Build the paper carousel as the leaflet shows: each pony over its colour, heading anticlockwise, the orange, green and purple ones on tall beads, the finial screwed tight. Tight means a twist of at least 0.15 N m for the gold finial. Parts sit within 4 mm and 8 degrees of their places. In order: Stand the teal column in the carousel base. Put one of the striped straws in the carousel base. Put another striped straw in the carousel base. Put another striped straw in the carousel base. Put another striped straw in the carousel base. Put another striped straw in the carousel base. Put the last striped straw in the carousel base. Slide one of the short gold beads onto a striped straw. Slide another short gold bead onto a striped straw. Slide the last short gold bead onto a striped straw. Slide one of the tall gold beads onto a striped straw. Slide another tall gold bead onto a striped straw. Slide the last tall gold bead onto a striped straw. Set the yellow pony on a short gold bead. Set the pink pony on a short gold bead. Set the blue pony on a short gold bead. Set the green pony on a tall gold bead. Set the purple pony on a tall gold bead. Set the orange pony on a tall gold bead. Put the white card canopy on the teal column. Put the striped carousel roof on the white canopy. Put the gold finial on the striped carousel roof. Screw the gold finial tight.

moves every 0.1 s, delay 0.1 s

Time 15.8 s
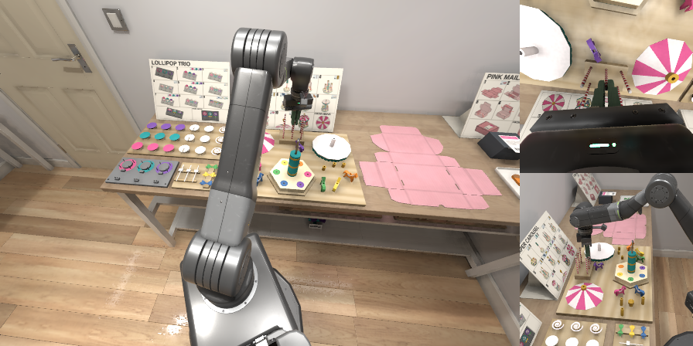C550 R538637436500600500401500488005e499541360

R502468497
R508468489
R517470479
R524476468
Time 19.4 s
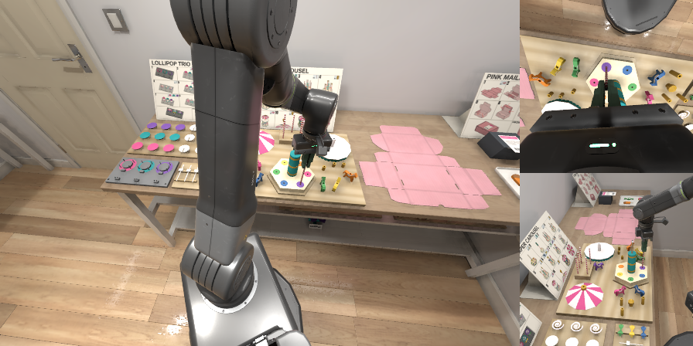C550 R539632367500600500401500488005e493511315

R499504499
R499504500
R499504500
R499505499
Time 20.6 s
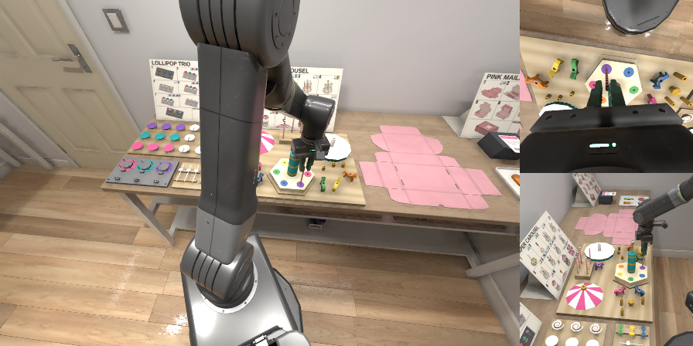C550 R539636367500600500401500488015e494512318

hold
R499487499
R500475501
R504471507500501500500
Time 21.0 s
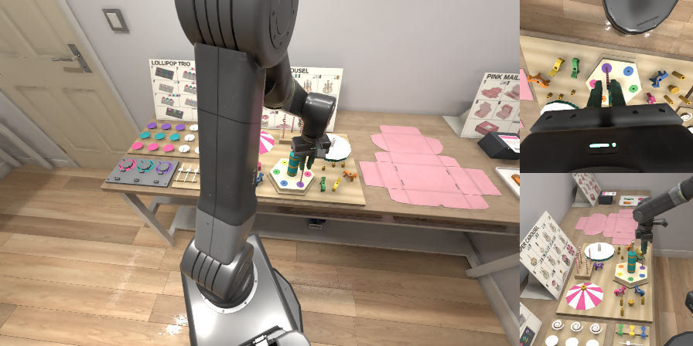C550 R539632367500600500401500488015e493512317

R509475517500502500500
R517483531500503500500
R521490543500504500503
R518495551500505500500
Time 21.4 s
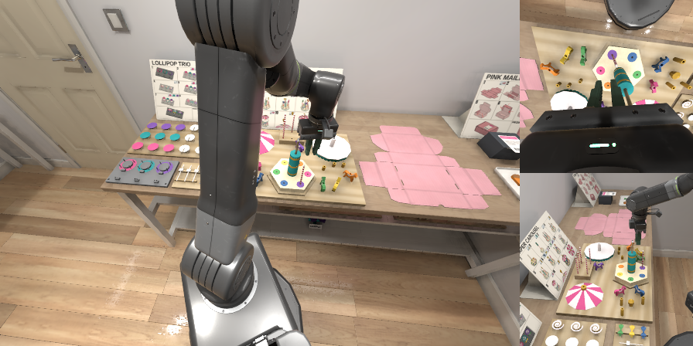C550 R545623377500600500400500492015e493512317

R510497554500506500500
R501498555501506500500
R495499555501506500500
R490499554501506500500
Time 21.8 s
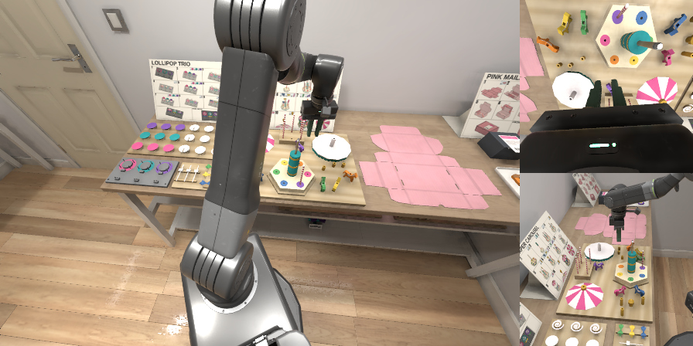C550 R548622400500600500400500500018e499520332

R485500553501506500500
R478500550501506500500
R472501547500505500500
R467503541500504500500
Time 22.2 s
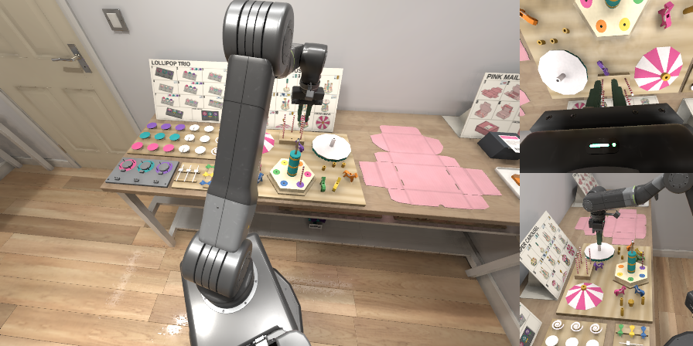C550 R541622423500600500400500510018e498529347

R465506534501504500500
R472510523501503500500
R483512513
R493508505
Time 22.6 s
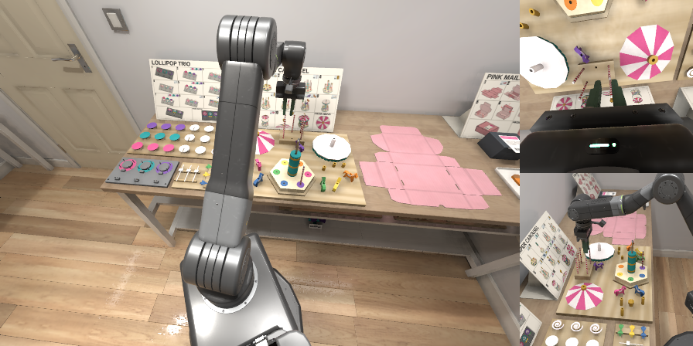C550 R529626436500600499401500514018e493535356

R498502500
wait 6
R500499498
hold
hold
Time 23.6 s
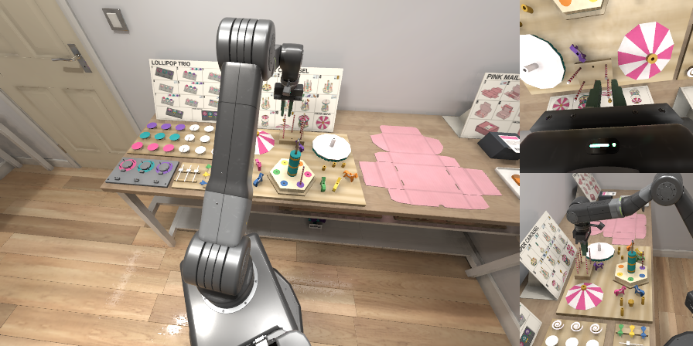C550 R528628437500600500401500514018e493536357

hold
R499506498
R500513498
R500518499
R500519499
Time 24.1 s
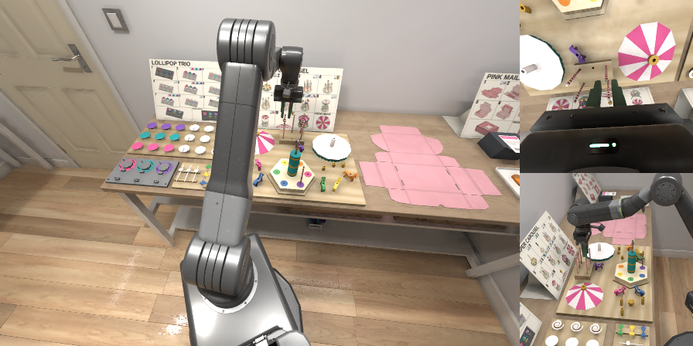C550 R528630437500600500401500514018e493537358

R499516499
R499510499
R499505498
hold
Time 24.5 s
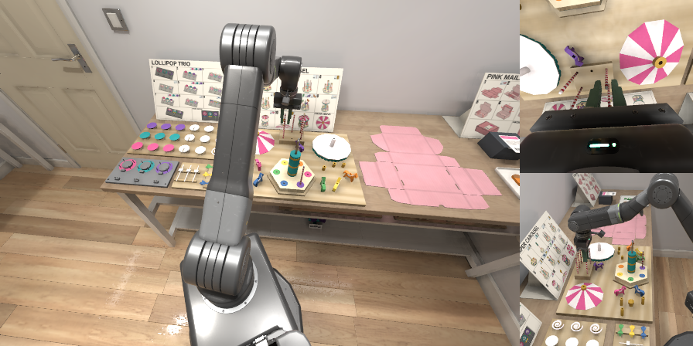C550 R528638437500600500401500514018e493539360

hold
R500498499500500500488
hold
hold
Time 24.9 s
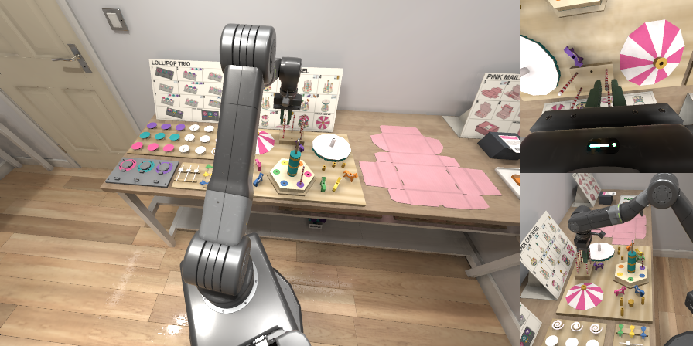C550 R528638437500600500401500514018e494539360

hold
R499498499
R499489499
R499479499
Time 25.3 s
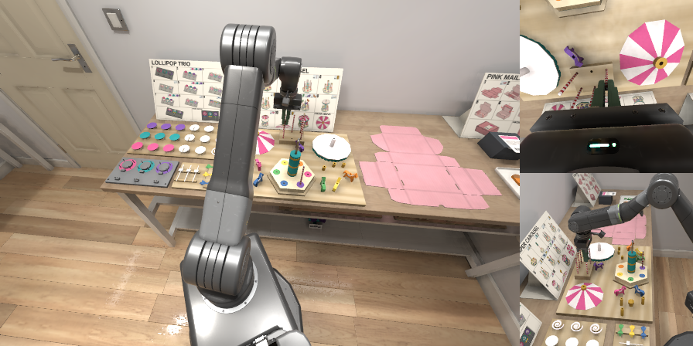C550 R528637437500600500401500514005e494540360

R498471497
R495468494
R486468485
R477472475
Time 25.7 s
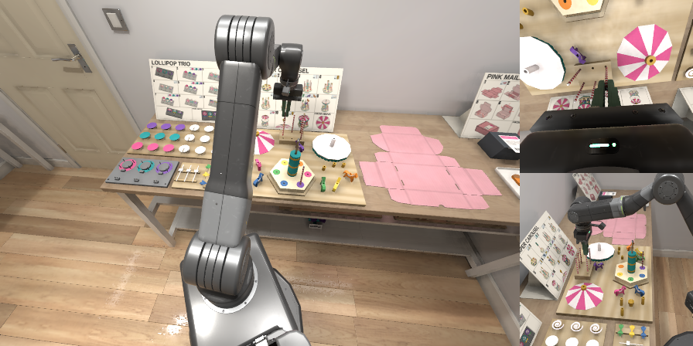C550 R527625435500600500401500514005e492535356

R471479465
R471486458
R476492453
R483494450
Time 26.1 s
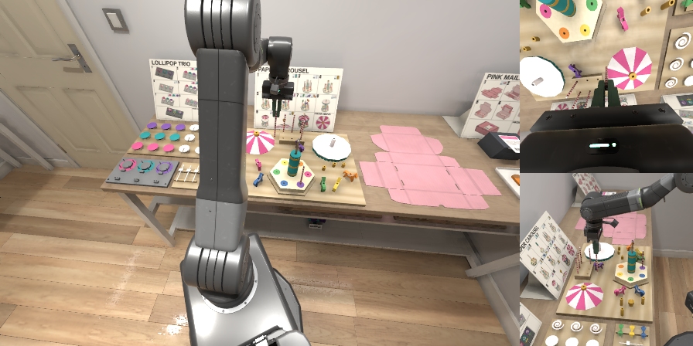C550 R515618420500600500401500514005e486523343

R489497448
R494498446
R500500446
R505502446
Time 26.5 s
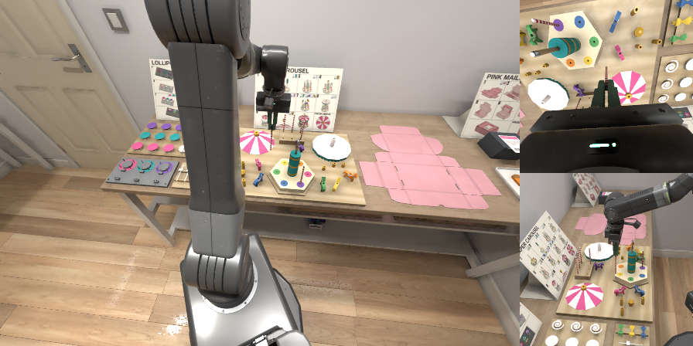C550 R511617398500600500401500514005e482514325

R512505449
R519507452
R524512458
R524517465
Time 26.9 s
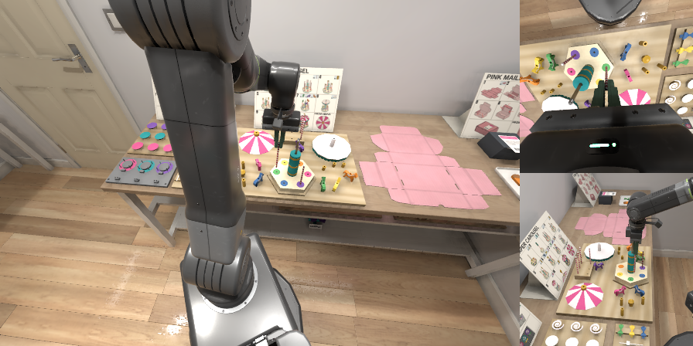C550 R517620377500600501401500514005e482509310

R517521477
R508520488
R502512496
hold
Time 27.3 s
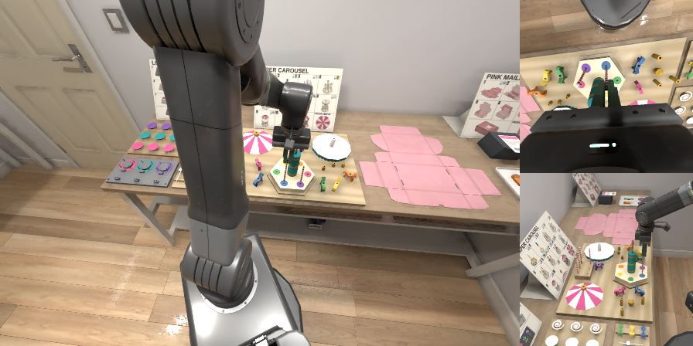C550 R523628368499600500401500514005e485509309

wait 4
R499500500
hold
hold
hold
R500501500
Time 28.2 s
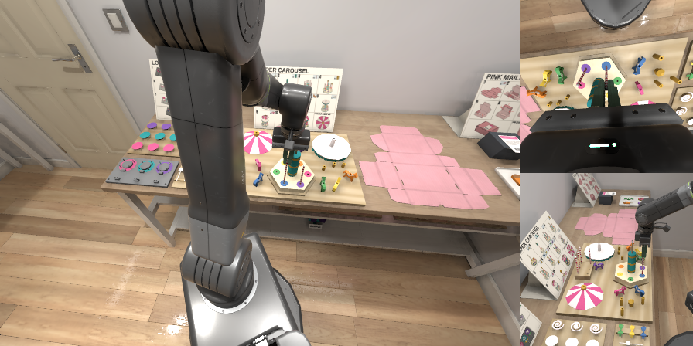C550 R523628369500600500401500514005e485509310

R500503499
R500504499
R499504499
R499504499
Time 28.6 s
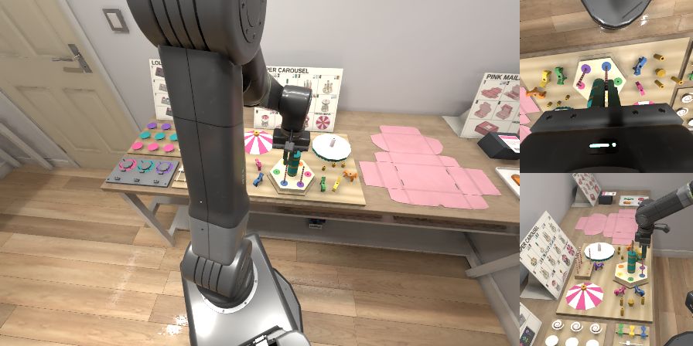C550 R523630369500600500401500514005e485509311

R499505499
R499505500
R499504500
R500504499
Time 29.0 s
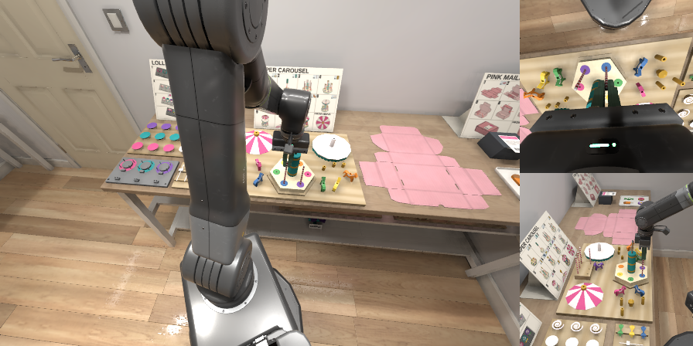C550 R523632369500600500401500514005e486510312

R500505499
R499505500
R499504500
R499504499
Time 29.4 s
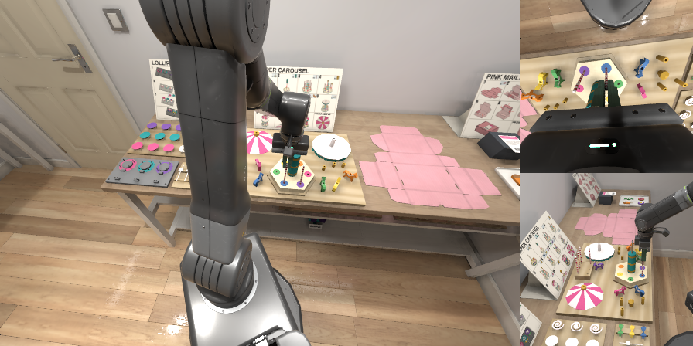C550 R523634369500600500401500514005e486510314

R500504499
R500503500500500500510
hold
R499500499
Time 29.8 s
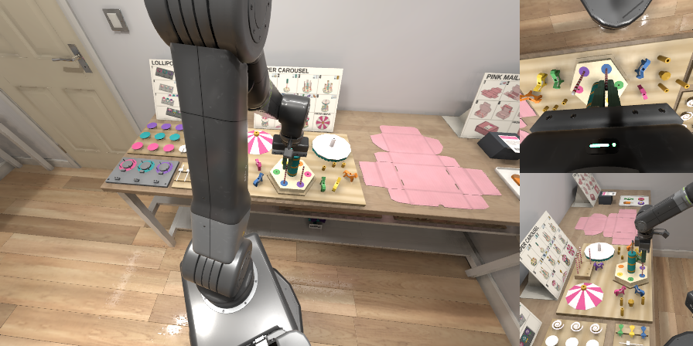C550 R523636369500600500401500514007e487511315

hold
hold
hold
R499487500
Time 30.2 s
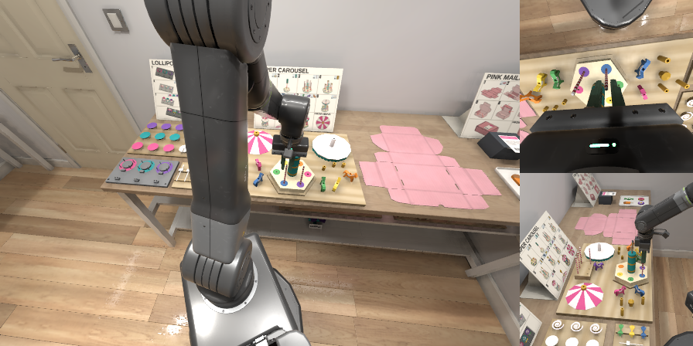C550 R523636369500600500401500514015e487511315

R499475501
R496471508
R493475518
R489483534
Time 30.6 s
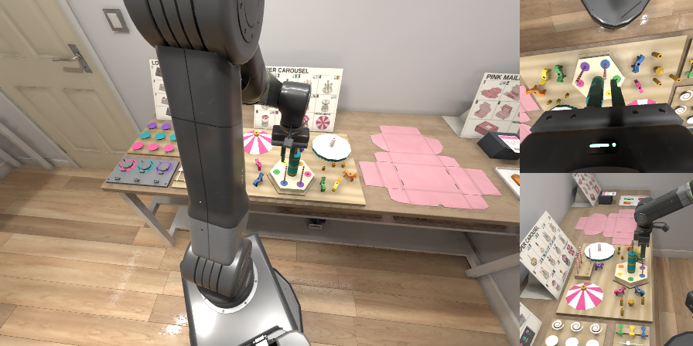C550 R522626371500600500401500514015e485509311

R486490547500500500503
R491495554
R499497555
R508499554
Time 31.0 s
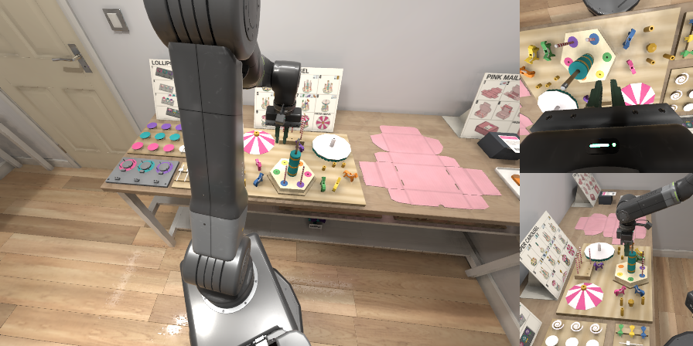C550 R518622392500600499401500514018e485512320

R514499553501500500500
R519499551
R523500549
R530500545
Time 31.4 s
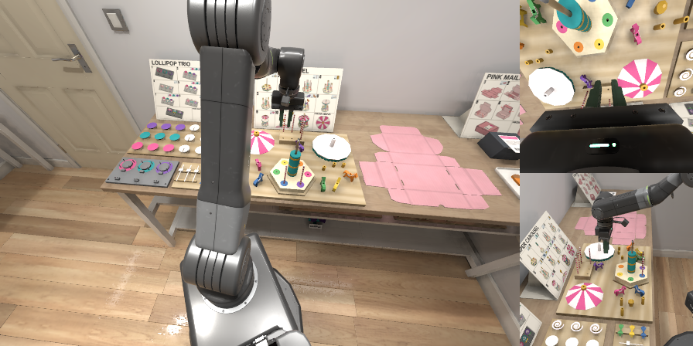C550 R525622414500600500401500514018e489521337

R535501541
R540503534
R541505527
R532509517
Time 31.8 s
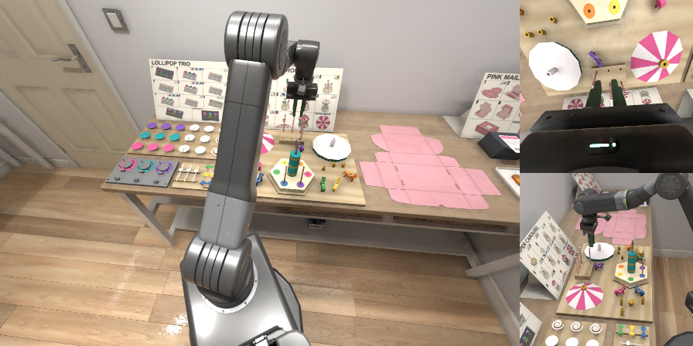C550 R542623431500600500401500514018e498533353

R518513509
R507509503
hold
hold
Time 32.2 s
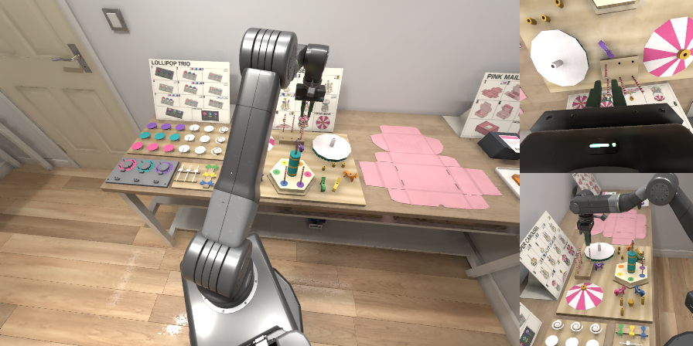C550 R549628435500600500401500514018e503541359

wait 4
R499498498
hold
hold
hold
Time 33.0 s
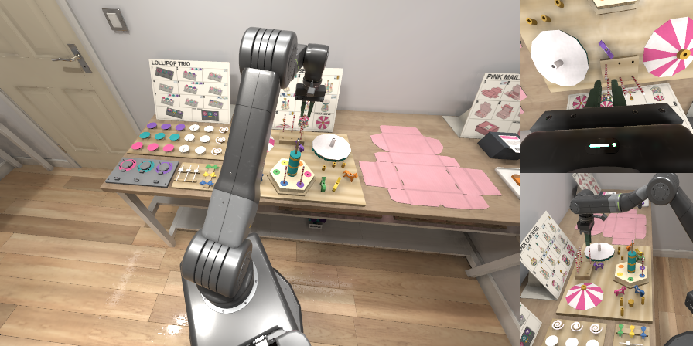C550 R549627435500600500401500514018e503541359

R500506498
R500514498
R500519498
R500519498
